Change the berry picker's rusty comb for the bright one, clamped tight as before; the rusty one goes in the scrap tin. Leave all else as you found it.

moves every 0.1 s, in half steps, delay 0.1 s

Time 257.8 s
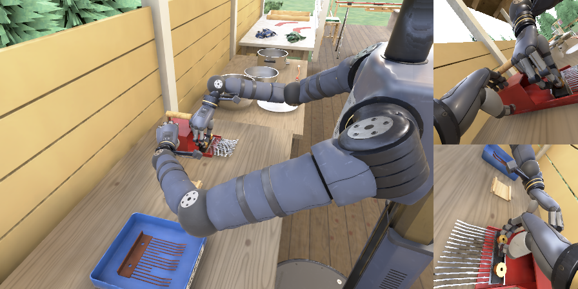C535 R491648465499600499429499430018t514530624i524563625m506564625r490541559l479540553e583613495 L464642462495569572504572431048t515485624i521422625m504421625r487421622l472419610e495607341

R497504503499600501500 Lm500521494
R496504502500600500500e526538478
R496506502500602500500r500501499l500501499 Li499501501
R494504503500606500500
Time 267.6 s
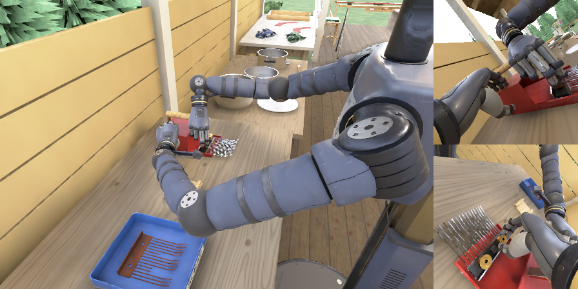C535 R491648465500600498499498400019t515530624i523564625m507564625r490540563l479539558e567606490 L464642462495569572504572431048t515485624i521422626m504422625r487421622l472419610e495607341

R497504503500590500500t501510498i500497499m499495499
R497504503500600500500i500496499r500500497l500500498
R496504502500604500500t501511497m500494498r499500497l500500498
R497504500499602499500m500494498l500500498e562534500
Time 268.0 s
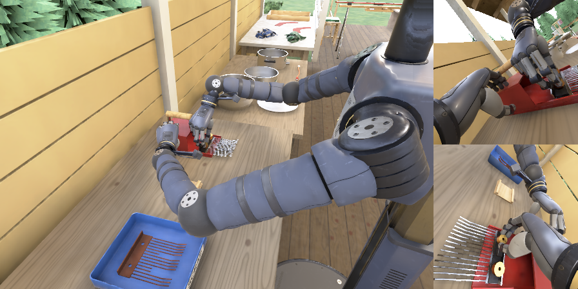C535 R491648465499600499435498424018t515531624i524564625m506564625r491540560l479540555e584614495 L464642462495569572504572431048t515485624i522422625m504421625r487421622l472419610e495607341

R497506500497602500500r500501497l500501498e544548478 Li499501500
R496506502500604500500
R496504502500606500500e502550450
R493506502500606500500r499501499l500501499
